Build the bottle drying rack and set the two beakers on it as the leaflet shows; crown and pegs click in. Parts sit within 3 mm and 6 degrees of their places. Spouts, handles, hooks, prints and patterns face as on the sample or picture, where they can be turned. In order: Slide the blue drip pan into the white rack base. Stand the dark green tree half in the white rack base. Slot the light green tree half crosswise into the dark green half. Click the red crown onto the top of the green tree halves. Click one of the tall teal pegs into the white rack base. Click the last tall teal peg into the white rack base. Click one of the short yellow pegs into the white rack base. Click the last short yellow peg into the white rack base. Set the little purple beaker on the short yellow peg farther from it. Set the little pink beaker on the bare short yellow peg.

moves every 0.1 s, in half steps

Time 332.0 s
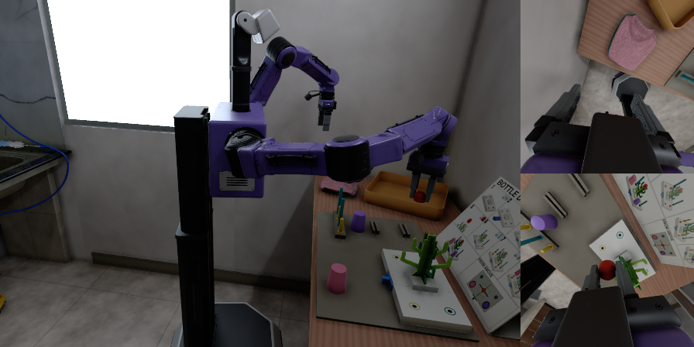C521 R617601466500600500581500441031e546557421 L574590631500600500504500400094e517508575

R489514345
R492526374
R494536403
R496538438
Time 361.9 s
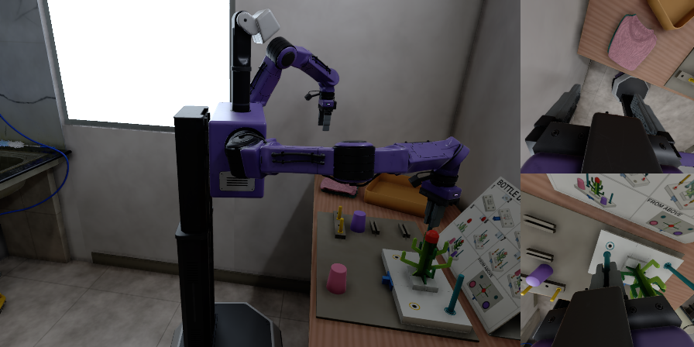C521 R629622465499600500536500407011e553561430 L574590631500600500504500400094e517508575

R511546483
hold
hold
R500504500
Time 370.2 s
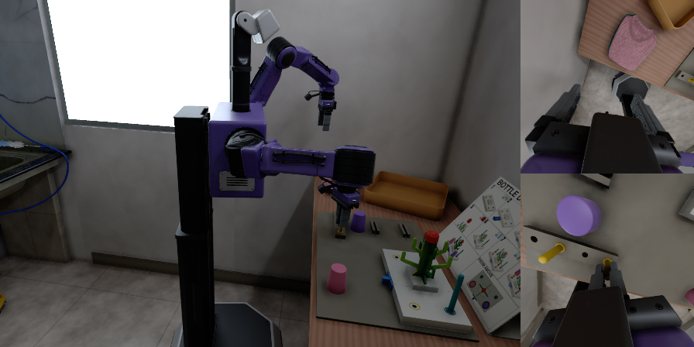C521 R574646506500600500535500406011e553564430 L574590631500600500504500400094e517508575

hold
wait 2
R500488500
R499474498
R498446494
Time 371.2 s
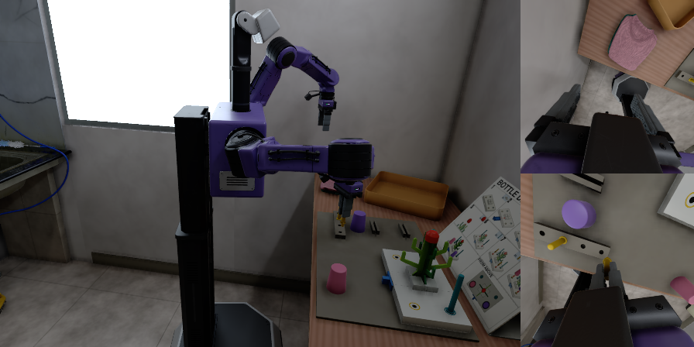C521 R574633501500600500535500406011e548558423 L574590631500600500504500400094e517508575

R500462347e393512388
R505480332e379526388
R512492325e376534402
R522498325e384540421
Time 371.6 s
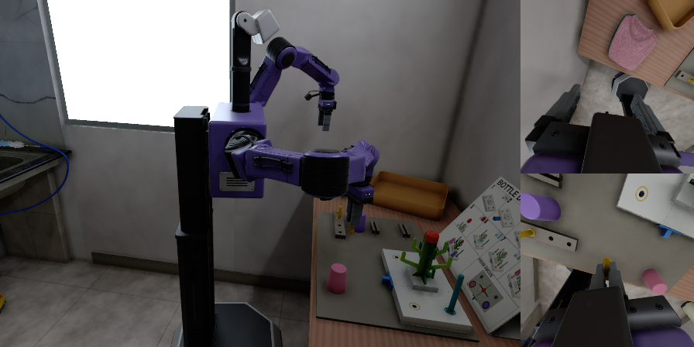C521 R575628476500600501535501406011e530561406 L574590630500600500504500400094e517508575

R534500325e396540439
R546502326
R559504330
R571504334
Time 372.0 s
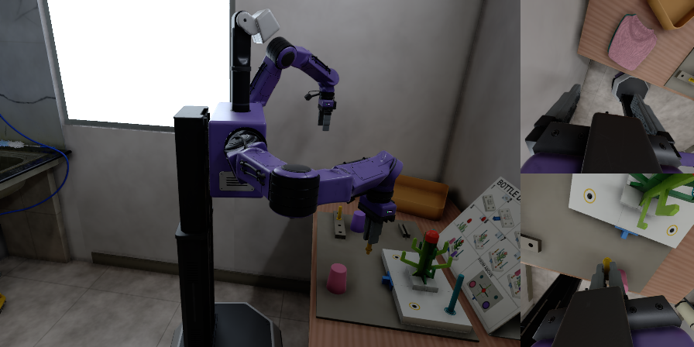C521 R581628450500600501535501406011e515566397 L574590631500600500504500400094e517508575

R580504340
R581508354
R576516371
R564528396
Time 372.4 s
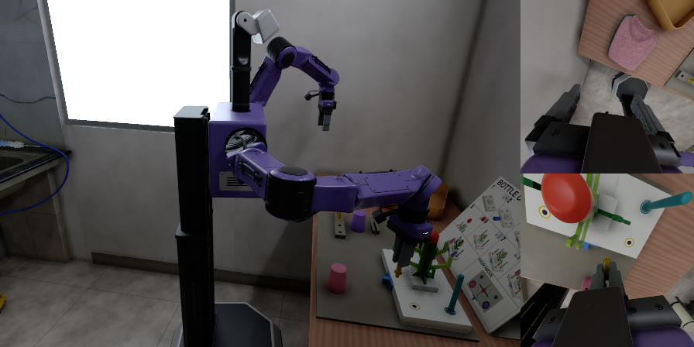C521 R594629426499600501535501406011e515567397 L574590631500600500504500400094e517508575

R551536421
R534538449
R519532471
R508522487
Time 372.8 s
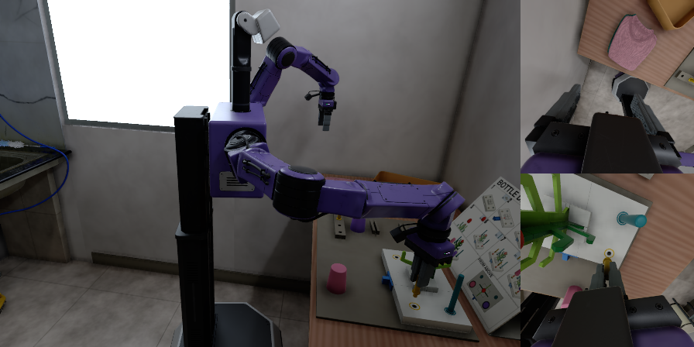C521 R600634416500600500535501406011e519567399 L574590631500600500504500400094e517508575

hold
hold
hold
hold
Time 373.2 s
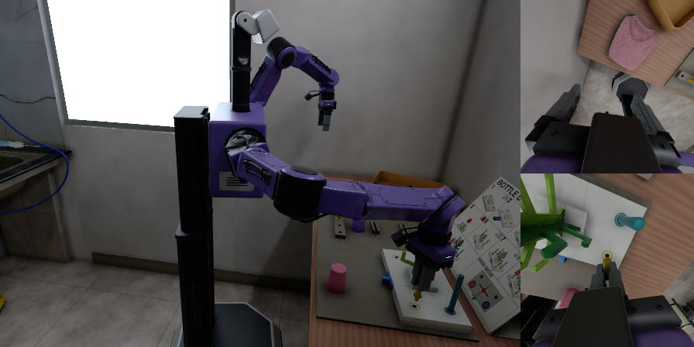C521 R600636416500600500535500406011e519567399 L574590631500600500504500400094e517508575

R499510498
R499518498
R499520498
R500518500
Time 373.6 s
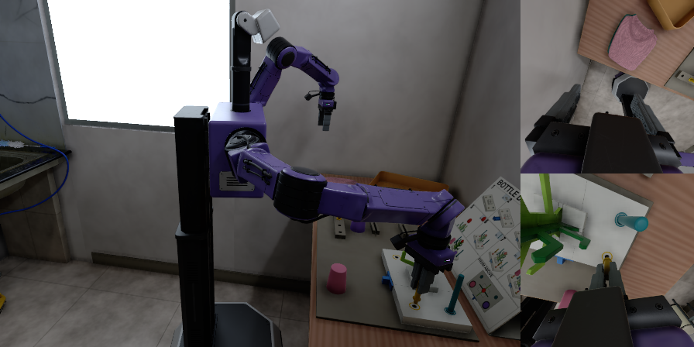C521 R600638416500600500535500406011e520567399 L574590631500600500504500400094e517508575

R500514500
R500512500
R500510500e502512499
R500508500e500508500
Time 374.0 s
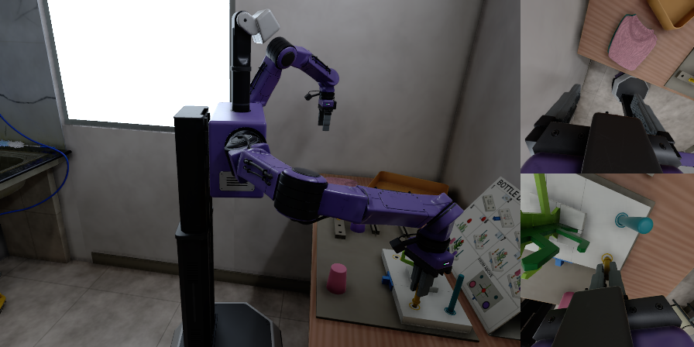C521 R600640416500600500535500406011e520568399 L574590631500600500504500400094e517508575

R498510501e499510498
R500510500e503506501
R498514501e503506501
R500516500e504500502
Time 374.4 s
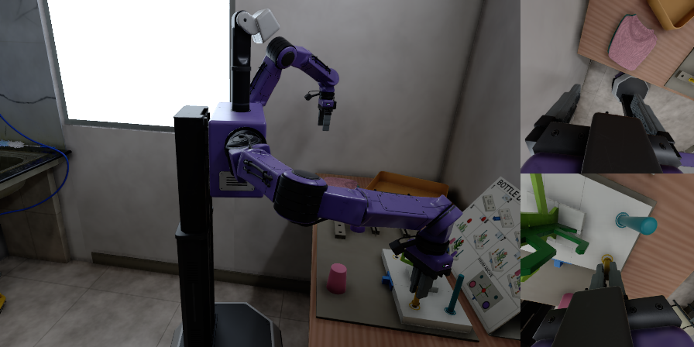C521 R600641416500600500535500406011e520569399 L574590631500600500504500400094e517508575

Re503502501
R500512500
hold
hold
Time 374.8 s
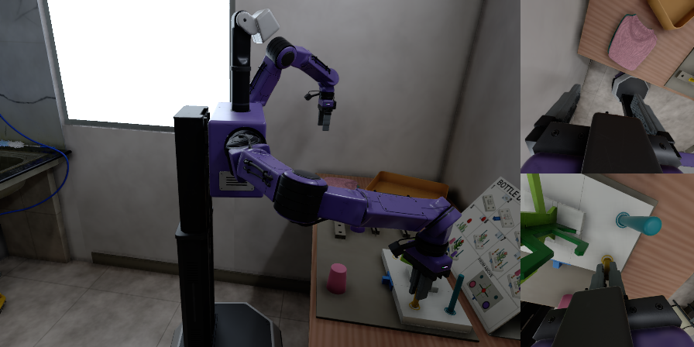C521 R600642416500600500535500406011e520569399 L573590631500600500504500400094e517508575

hold
R501518497
R501530497
R501536497
R502540496
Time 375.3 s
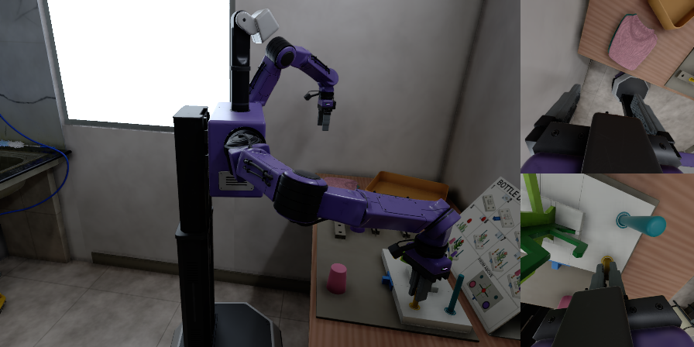C521 R600644416500600500535500406011e521570399 L573590631500600500504500400094e517508575

R502534496501500502500
hold
R501522497
R501512497
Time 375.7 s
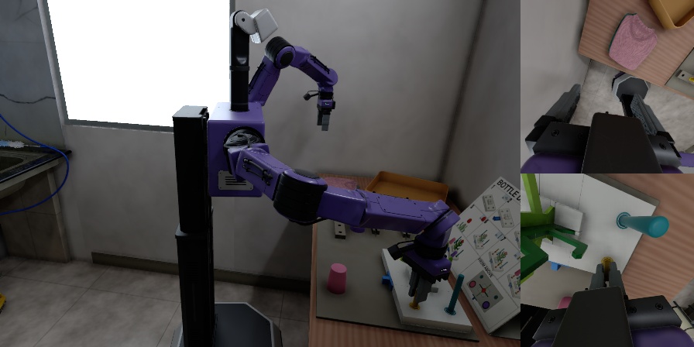C521 R600644416501600500535500406011e521570399 L573590631500600500504500400094e517508575

R499504498
R499498498
R499496498
hold
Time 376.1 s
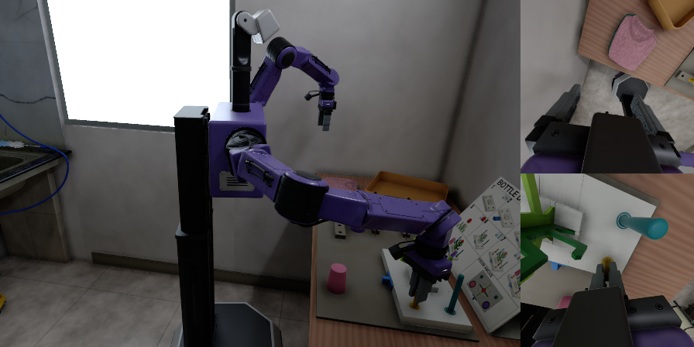C521 R600644416500600501535501406011e520570399 L574590631500600500504500400094e517508575

hold
hold
R500498500500500500517
hold
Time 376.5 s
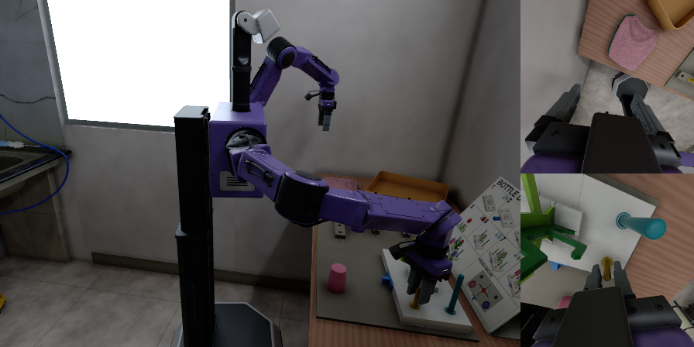C521 R600644416500600501535501406028e520570399 L574590631500600500504500400094e517508575

hold
R498498501
R500486500
R498472501
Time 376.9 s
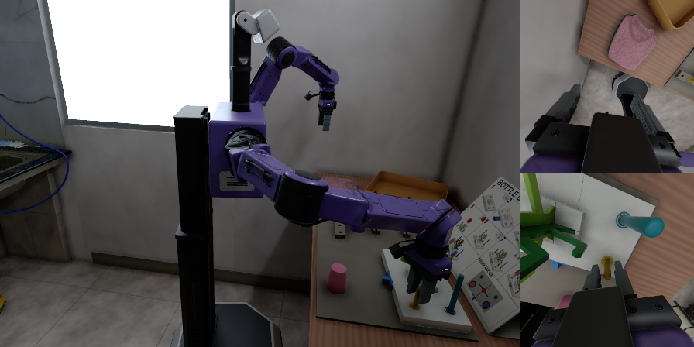C521 R600643415500600501535501406028e520569399 L574590631500600500504500400094e517508575

R495446510
R488428525
R472422556
R455432592498500501503
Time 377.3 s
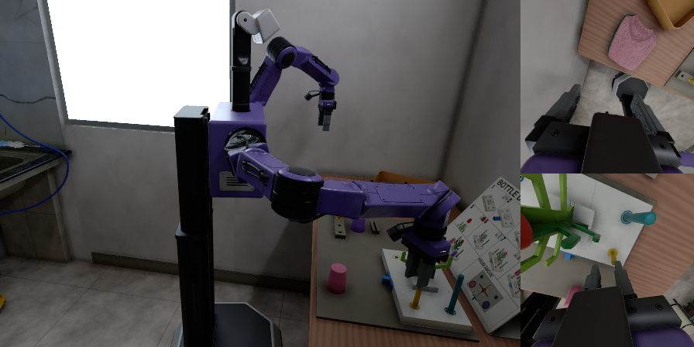C521 R598633420500600501535501406028e518567398 L574590631500600500504500400094e517508575

R440452628
R433472649498500501503
R431486665e517490508
R433496671e533490514
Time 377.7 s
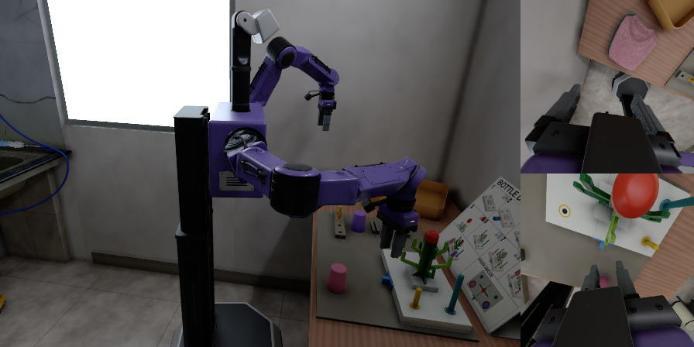C521 R588628443500600499535499406032e517565398 L574590631500600500504500400094e517508575

R437498675
R444500678501500502504
R452500682
R460502684e605464577
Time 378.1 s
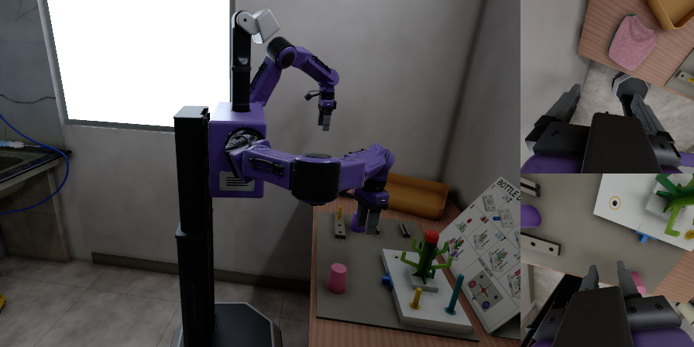C521 R580627471500600499535499406036e527561404 L574590631500600500504500400094e517508575

R470502684
R478502686
R488502687e607468631
R494502688e599478648
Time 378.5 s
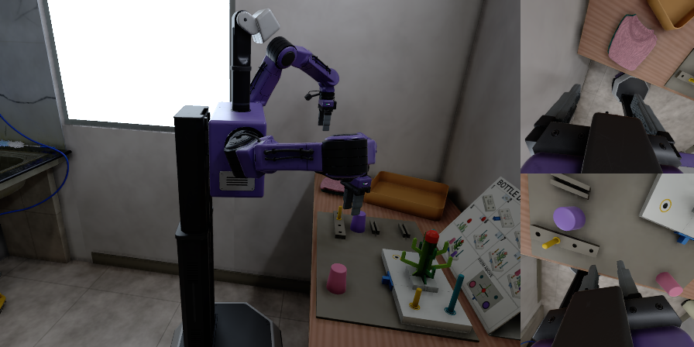C521 R577627499500600499535499406036e545555421 L574590631500600500504500400094e517508575

R499508678e584490646
R502514664e568500640
R504526634e549510619
R503536603e535520594
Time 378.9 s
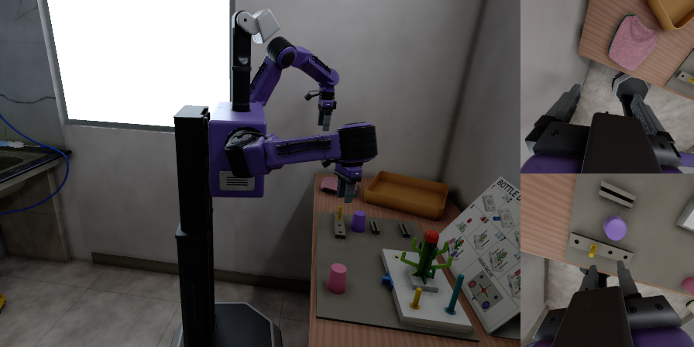C521 R577630523499600499535499406036e557554443 L574590631500600500504500400094e517508575

R501538567
R501534538
R500524519
hold
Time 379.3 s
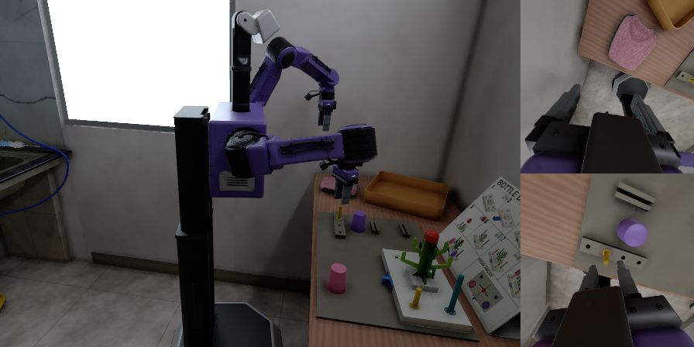C521 R578635530499600499535500406036e560556451 L574590631500600500504500400094e517508575

hold
hold
hold
R500512500502500499494
R500524500
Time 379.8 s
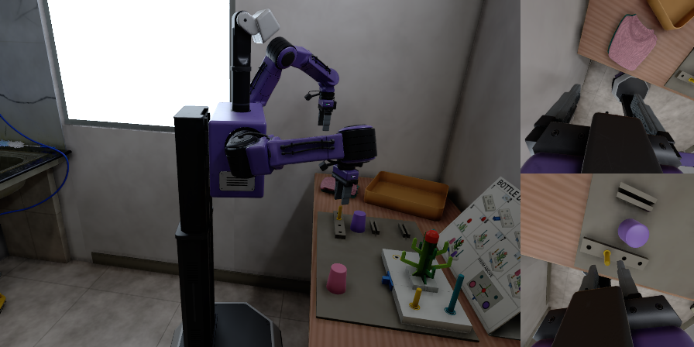C521 R578635530500600500535500406032e560557451 L574590631500600500504500400094e517508575

R500544500
R500558500e507532507
R500556500e507534507
R500544500e505528504
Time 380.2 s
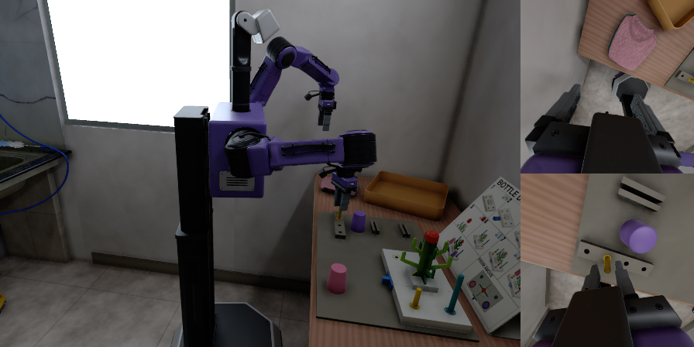C521 R578643530500600500535500406030e561561452 L574590631500600500504500400094e517508575

R500524500e503518501
hold
hold
hold
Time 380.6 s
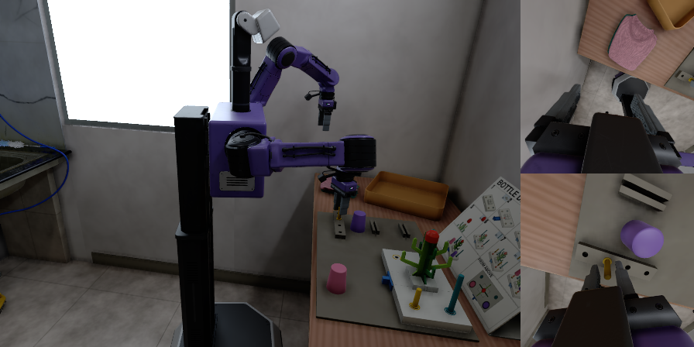C521 R578646530500600500535500406030e561563452 L574590631500600500504500400094e517508575

hold
R500502500500500500470
hold
hold
hold
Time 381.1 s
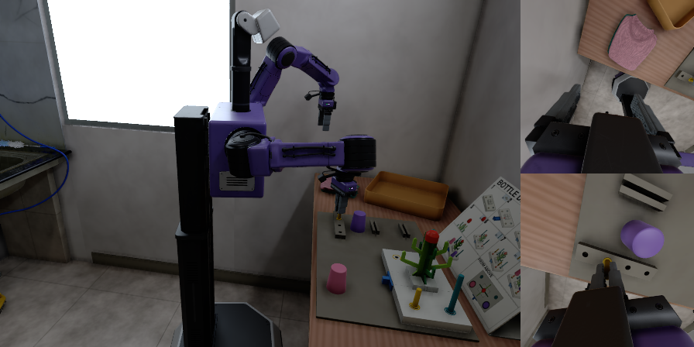C521 R578646530500600500535500406011e561563452 L574590631500600500504500400094e517508575

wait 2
R500488500
R499472498
R500444493
R501422480500504500500e486454475
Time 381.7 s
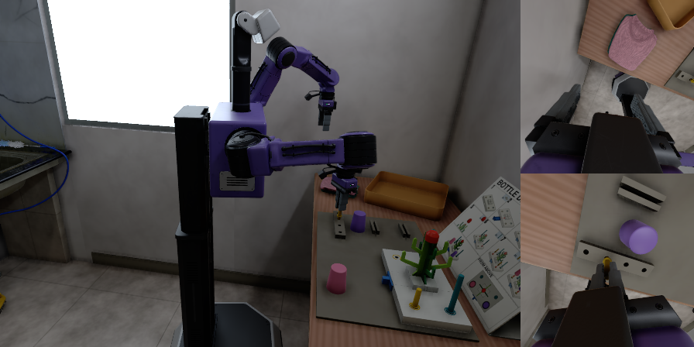C521 R578641530500600501535501406011e561561452 L574590631500600500504500400094e517508575

R501416447500516500500e477452446
R505422409498530501500e462454410
R513442370498550501500e449462385
R523462342499568503500e435470375
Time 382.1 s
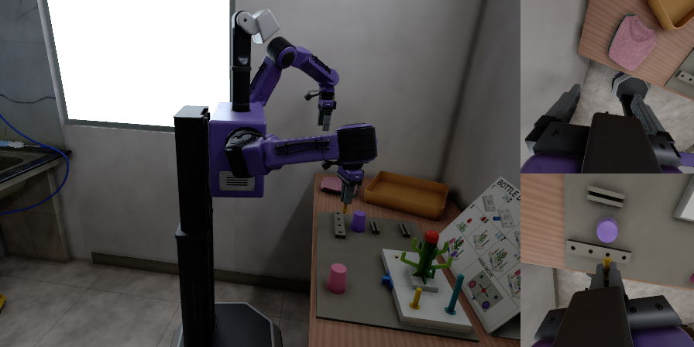C521 R579630516500600501518500402011e556554440 L574590631500600500504500400094e517508575

R540480331499582503500e428486375
R556492330500588500500e428498390
R577498337498590501500e439506413
R596502347498590501500e456510440
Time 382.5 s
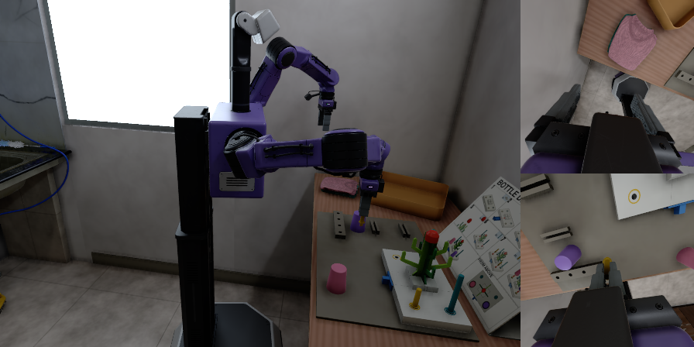C521 R588628490500600501472501404011e545552422 L574590631500600500504500400094e517508575

R605508364498580501500
R607516382499568498500
R592528406499548498500
R575536429499530498500
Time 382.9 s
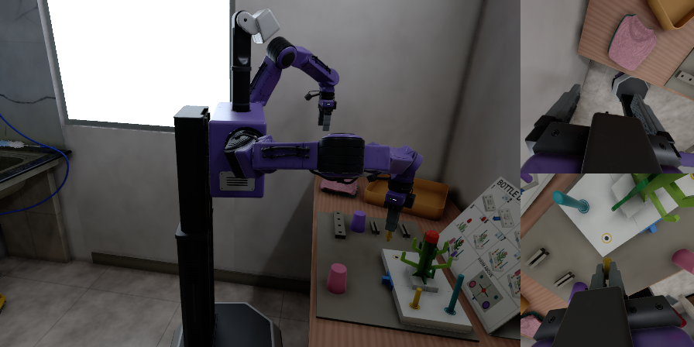C521 R604630472500600501441501419011e542554418 L574590631500600500504500400094e517508575

R549538454499516498500
R529534474
R512524490
hold
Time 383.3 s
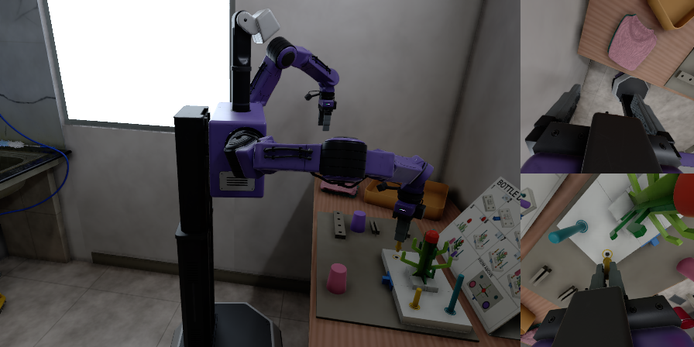C521 R609635468500600501437501422011e544557419 L574590631500600500504500400094e517508575

hold
hold
hold
R500508500e502510499
R500516500
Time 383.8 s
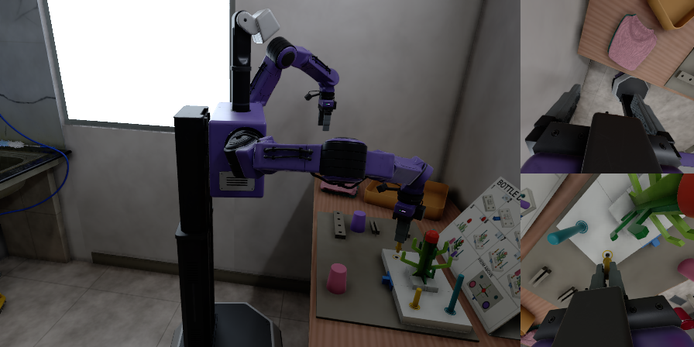C521 R609636468501600501437501422011e544557419 L574590631500600500504500400094e517508575

R499520498
R500520500
R500516500
R500512500
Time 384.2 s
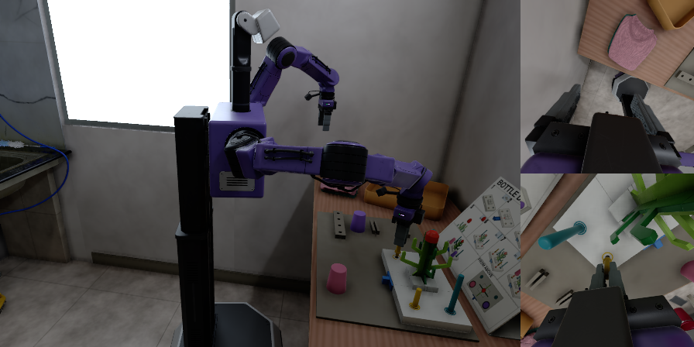C521 R609639468500600501437501422011e545559419 L574590631500600500504500400094e517508575

R500510500
R500508500
R500510500
R500512500
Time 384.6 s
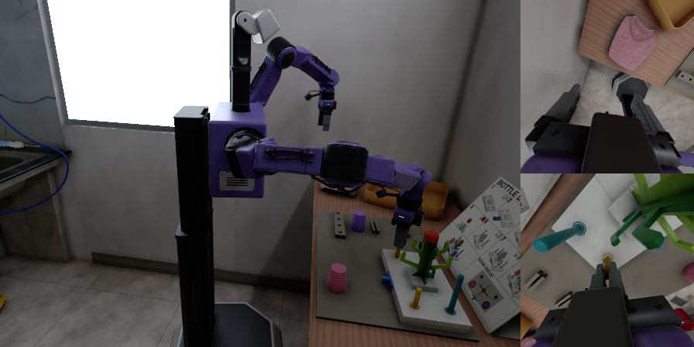C521 R609641467500600500437501422011e545559419 L574590631500600500504500400094e517508575

R500514500
R498516501
hold
R500512500
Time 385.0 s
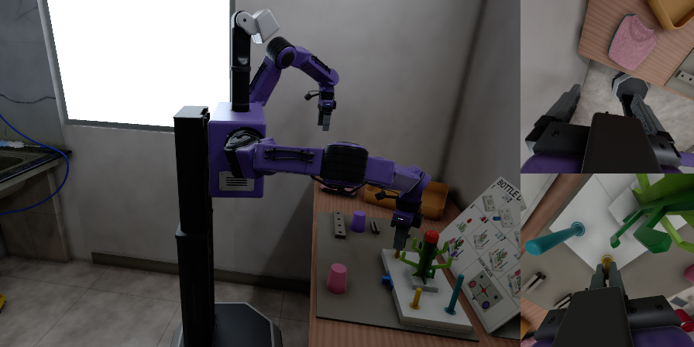C521 R609642467501600500437501422011e545560419 L574590631500600500504500400094e517508575

hold
hold
R500518500
R502530499
R502536499
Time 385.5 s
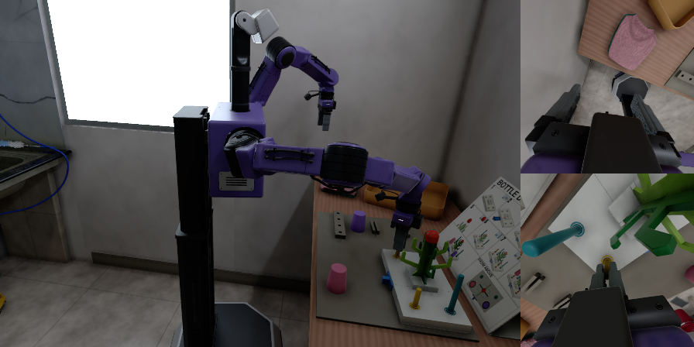C521 R609644467501600500437501422011e545560420 L573590631500600500504500400094e517508575

R503540498
hold
hold
R502522499e501514497
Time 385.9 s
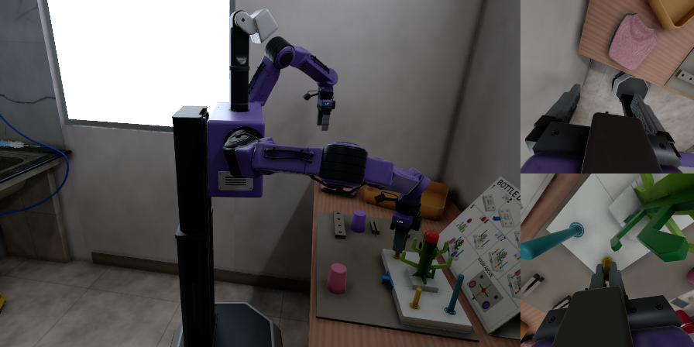C521 R609644467501600500437501422011e546561420 L573590631500600500504500400094e517508575

R500510500
R500502500
R500496500
hold
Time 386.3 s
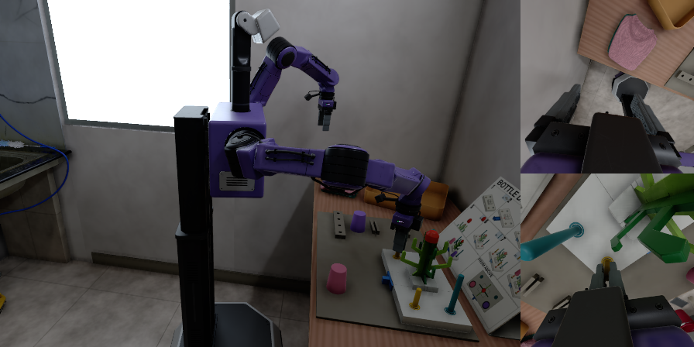C521 R609644467501600500437500422011e546561420 L574590631500600500504500400094e517508575

R498494501
hold
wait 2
R498496501500500500517
hold
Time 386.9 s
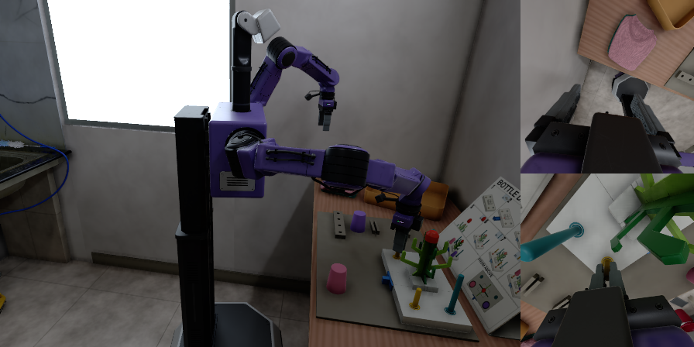C521 R609644467501600501437501422025e545561419 L574590631500600500504500400094e517508575

hold
R500500500
R502490499
R500474500
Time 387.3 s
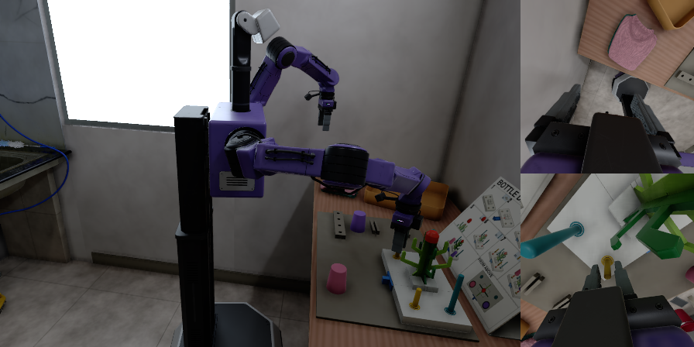C521 R609643468500600500437501422028e545560419 L574590631500600500504500400094e517508575

R497452507
R493434519500500500511e493474500
R486430548500498500500e500468512
R477436577500494500520e512470526
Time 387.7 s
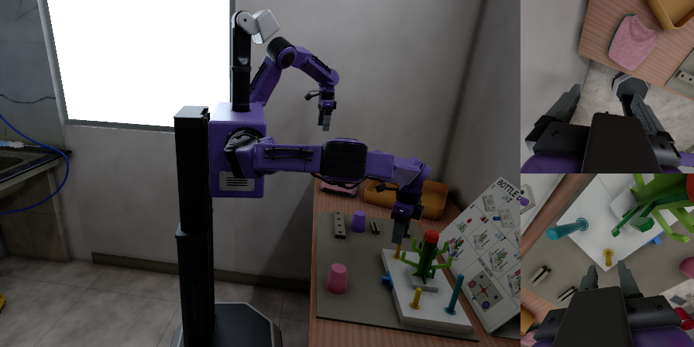C521 R608635470501600501437501422039e544557419 L574590631500600500504500400094e517508575

R466454616498488501500e524468544
R457470643498484501513e537472564
R450486657498482501500e544476579
R450494662501482502500e546482589
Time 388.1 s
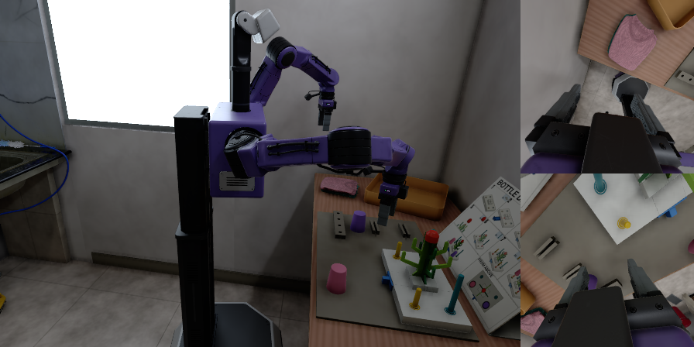C521 R602629490500600500443500418072e549552428 L574590631500600500504500400094e517508575

R451504652501484502500e543488591
R457514638501486502500e538496590
R465526611e532506577
R474536584502494499500e525514560
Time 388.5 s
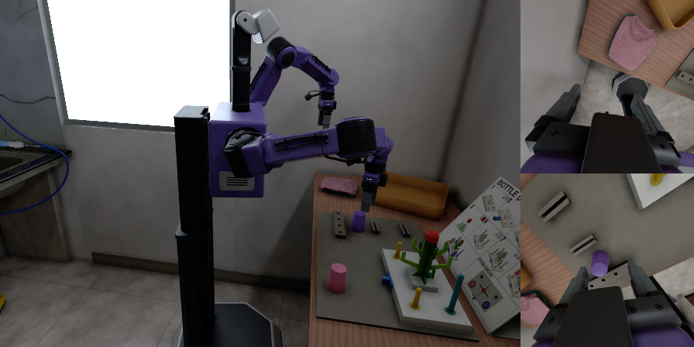C521 R595630512500600499450499414072e556551443 L574590631500600500504500400094e517508575

R483536551502496499500
R490532528
hold
R498510504
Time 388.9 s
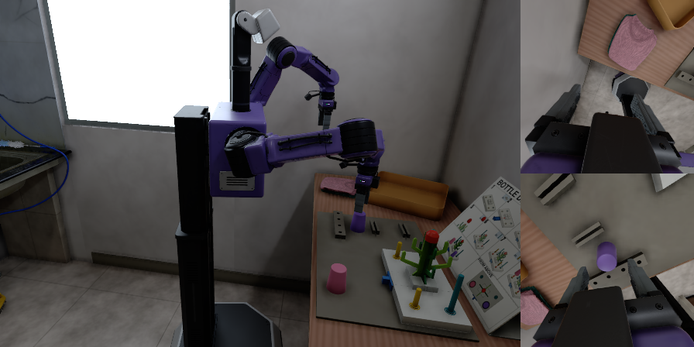C521 R593635519500600500451500413072e558553448 L574590631500600500504500400094e517508575

hold
R500502500
hold
hold
R500514500500500500497
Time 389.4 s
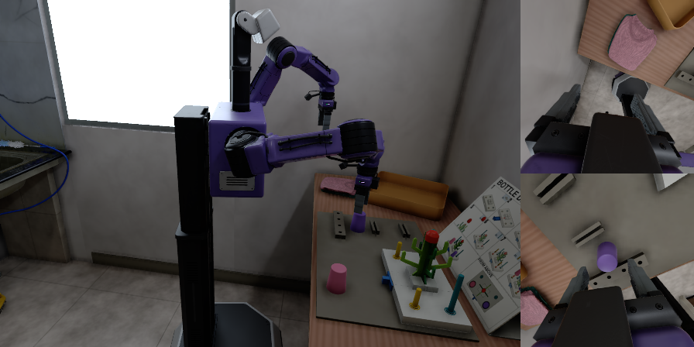C521 R593636519500600500451500413072e558553448 L574590631500600500504500400094e517508575

R500530500
R500554500
R500568500e510538508
R500564500e509536506
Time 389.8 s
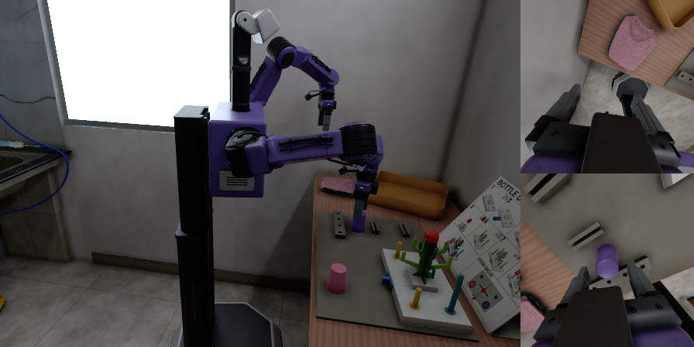C521 R593642519500600500451500413069e559556449 L574590631500600500504500400094e517508575

R500552500e507532503
R500530500
hold
hold
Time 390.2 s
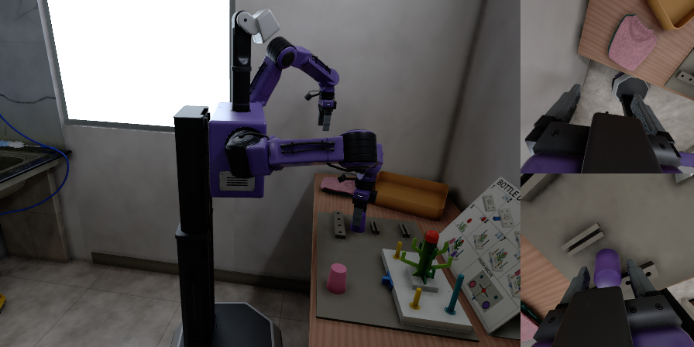C521 R593649519500600500451500413069e560560450 L574590631500600500504500400094e517508575

hold
hold
R500500500500500500474
hold
hold
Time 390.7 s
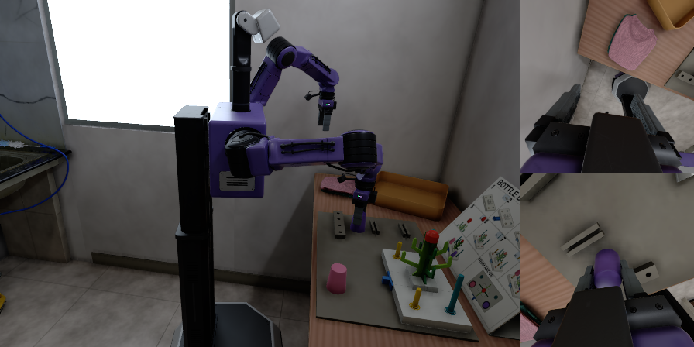C521 R593649519500600500451500413047e560560450 L574590631500600500504500400094e517508575

hold
hold
R500500500500500500495
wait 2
R499488498
R499472498
R499442491500498500500
R495414482500494500500e483458470
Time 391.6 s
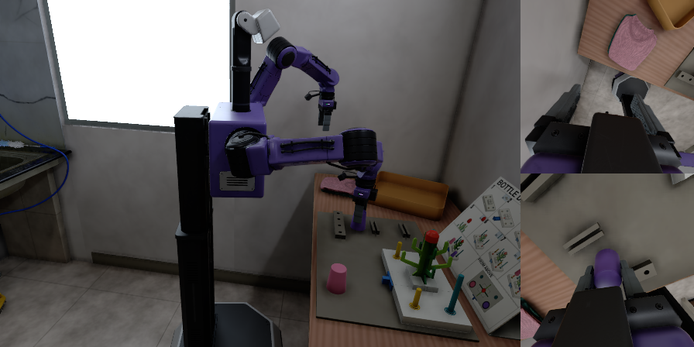C521 R593646519500600500451500413047e560558449 L574590631500600500504500400094e517508575

R490388459500488500500e469444446
R484374432500482500500e456444421
R479378399500472500500e442452397
R474392373499464503500e428468380
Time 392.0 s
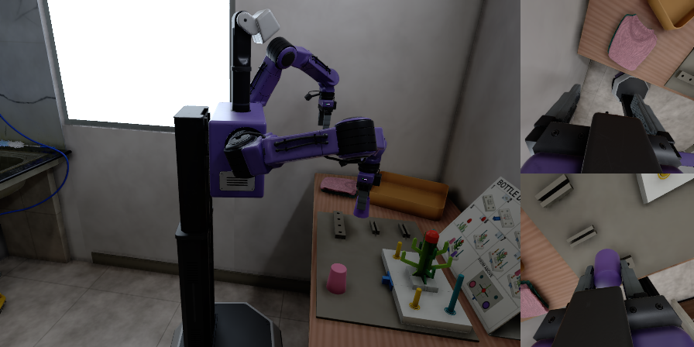C521 R591628510501600501459501409047e554549438 L574590631500600500504500400094e517508575

R473414353499458503500e417490370
R475436337498456501500e406506370
R481458328498454501500e402530375
R487472322498454501500
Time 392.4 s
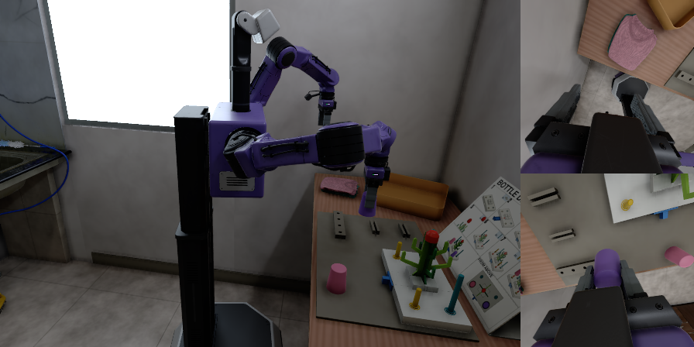C521 R588616486501600501481501402047e540549417 L574590631500600500504500400094e517508575

R495486321498454501500
R506494319498454501500
R519500320498454501500
R529502321498454501500e431548452
